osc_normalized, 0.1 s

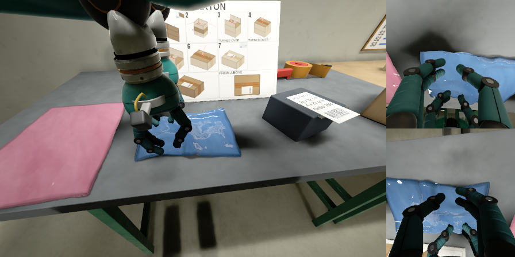R 400 19 19, -1 -12 -99, -1 99 -12, 19, tips 0 -19 145, 12 17 147, -12 17 146. L 495 32 19, -11 3 -99, 0 -100 -3, 20, tips 0 19 145, 12 -17 147, -12 -18 147. Base. Head -7 40. Camera 191 -11 235, 76 -9 -65, -12 -99 0

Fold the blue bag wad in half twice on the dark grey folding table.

[0.000, 0.000, 0.000, 0.000, 0.000, 0.000, 0.60, 0.000, 0.000, 0.000, 0.000, 0.000, 0.000, 0.000, 0.007, 0.002, 0.019, 0.002, 0.000, 0.000, 0.000, 0.000, 0.64, 0.000, 0.000, 0.000, 0.000, -0.006, 0.000, 0.000, 0.000, 0.000, 0.000, 0.000, 0.000, 0.000, 0.000]
